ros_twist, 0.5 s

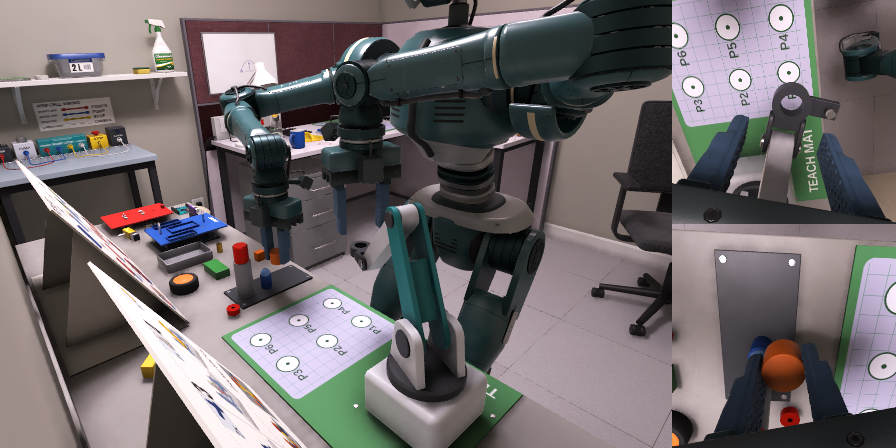R 409 -125 80, 0 1 -100, -27 96 1, 28. L 377 84 201, 0 0 -100, -93 37 0, 56. Base. Camera 803 519 452, -60 -70 -38, -75 66 -3

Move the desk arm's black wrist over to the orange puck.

right_twist: {linear: {x: 0.156, y: 0.150, z: -0.004}, angular: {x: 0.00, y: 0.00, z: 0.00}}
right_gripper: {position: 0.017}
left_twist: {linear: {x: 0.000, y: 0.000, z: 0.000}, angular: {x: 0.00, y: 0.00, z: 0.00}}
left_gripper: {position: 0.056}
cmd_vel: {linear: {x: 0.000, y: 0.000}, angular: {z: 0.000}}
